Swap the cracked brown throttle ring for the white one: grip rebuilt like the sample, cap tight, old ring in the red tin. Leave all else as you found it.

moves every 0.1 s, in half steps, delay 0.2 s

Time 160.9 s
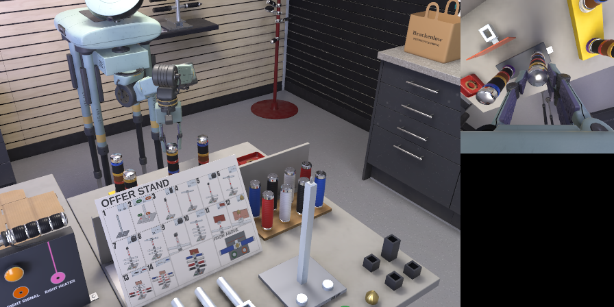C530 R447682580500600500400500499037e452652664

R500502500501624502500
R500502500503622501500
R500502500500622500500
R500502500500622500500
R500502500500620500500e501498502
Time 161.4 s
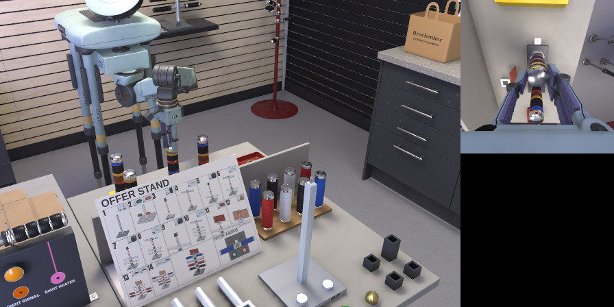C530 R447682580500600500455500589037e453655663

R500502500500622500500
R500502500502620499500
R500502500502618499500
R500502500500620500500
R500502500500616500500
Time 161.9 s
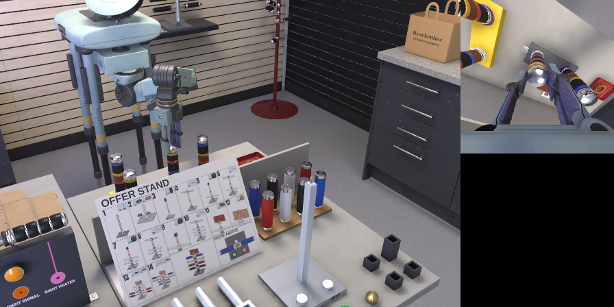C530 R447682580500600500562500579037e453656663

R500500500500570500500
R500500500500526500500
hold
hold
R500500500500450500510
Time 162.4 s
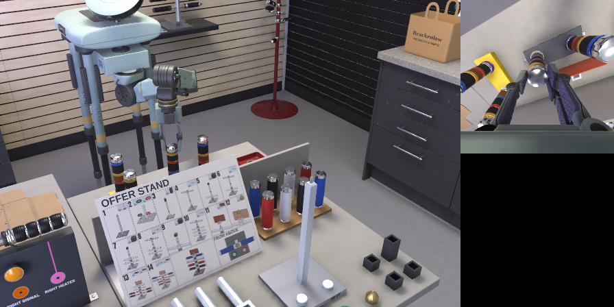C530 R447682580500600500599500514037e453657662

R500500500500400500500
R500500500500378500500
R502500499500378500500
R500500500500380500500
R500500500500378500500
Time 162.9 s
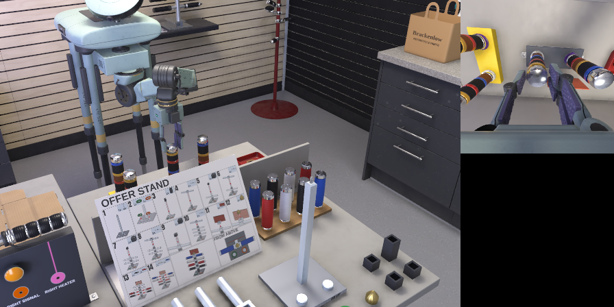C530 R447682580500600500575500566047e453656663

R500500500500380500500
R500500500500378500500
R500500500500378500500
R500500500500378500500
R500500500500380500500
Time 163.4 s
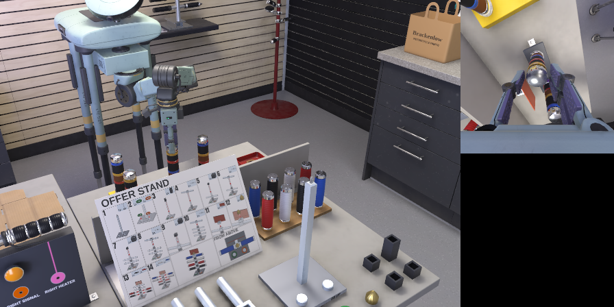C530 R447682580500600500473500596047e453653664

R500500500500380500500
R500500500500380500500
R500500500500380500500
R502500499500382500500
R500500500500378500500
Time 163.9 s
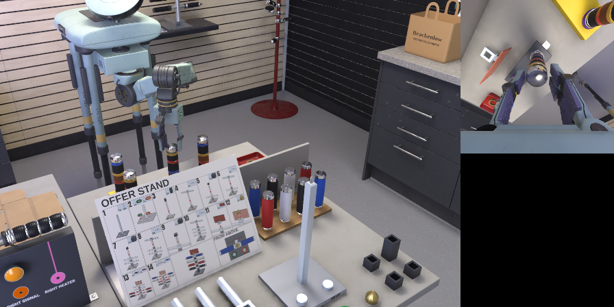C530 R447682580500600500401500516047e452650665

R500498500500378500500
R500498500500378500500
R500500500500380500500
R500500500499382498500e498496501
R500500500500378500500
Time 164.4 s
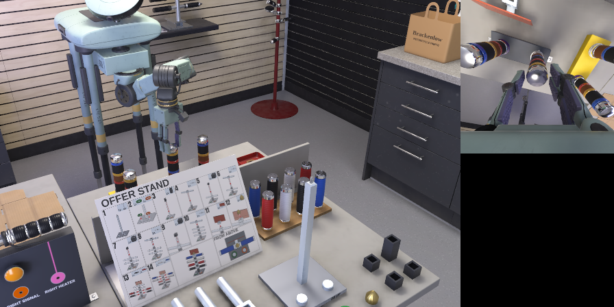C530 R447682580500600500443500418047e450645667

R500502500500380500500e500500500
R500500500500380500500e502502499
R500500500500396500481
R500500500500480500500
R498500501500568500500
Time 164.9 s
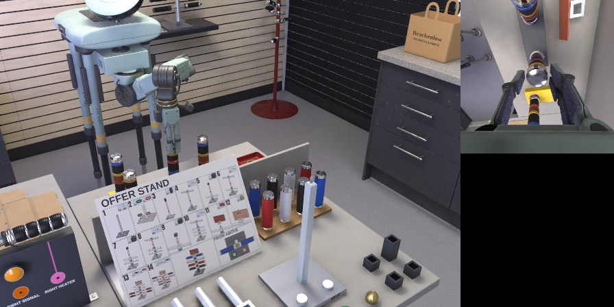C530 R447682580500600500549500413047e450645667

R500500500500614500500
R502500499500622500500
R502500499500620500500
R501500497500624500500
R499500498500622500500
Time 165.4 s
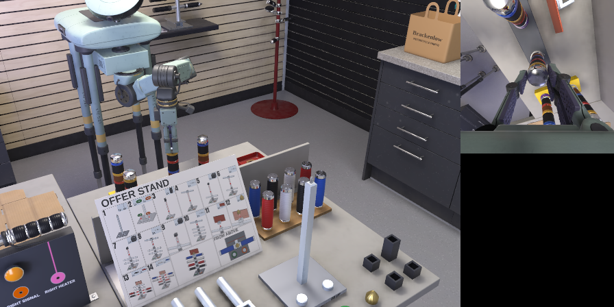C530 R447682580500600500503500400037e451647666

R499500498500622500500
R499500498500620500500
R499500498500622500500
R499500498500620500500
R499502498500620500500
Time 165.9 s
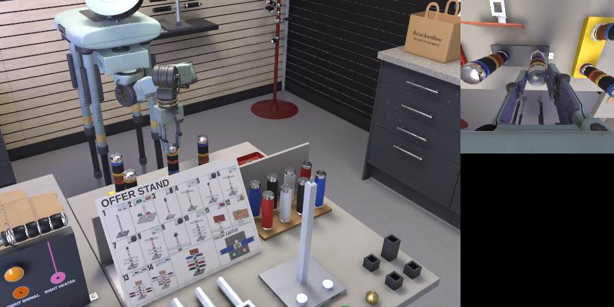C530 R447682580500600500411500455037e452651665

R499502498500624500500
R497502499501622502500
R497500499501620502500
R497500499500620500500
R497500499500620500500
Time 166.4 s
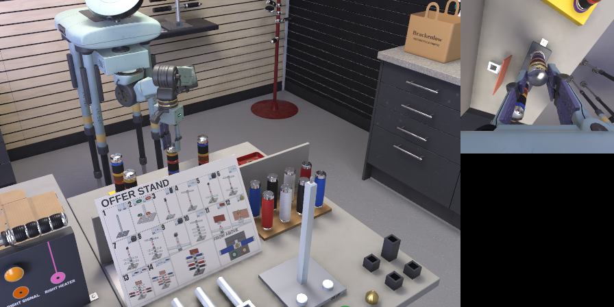C530 R448682580500600500421500561037e453654664

R498500501501622502500
R498500501501624502500e498496501
R498500501502620499500
R498500501502620499500
R498500501502622499500
